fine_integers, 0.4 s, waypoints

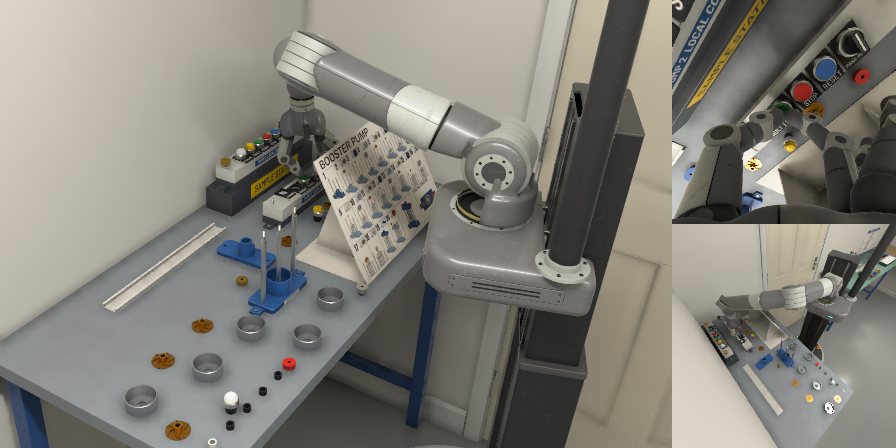R 501 -456 949, -6 -4 -100, -93 -36 7, 1, tips 0 -12 174, 30 118 162, 0 12 178, -30 117 163. Base. Camera 140 1292 1903, 13 -84 -53, -98 -19 6
50093,-45635,94928,25376,-17378,-411,91,0,-1221,17369,3034,11791,16236,0,1200,17770,-3034,11711,16349,0,0,0

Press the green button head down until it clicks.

49804,-45561,95297,25338,-17387,-681,3541,0,-3178,17591,3034,12461,15735,0,2989,17780,-3034,12433,15737,-18,0,-3
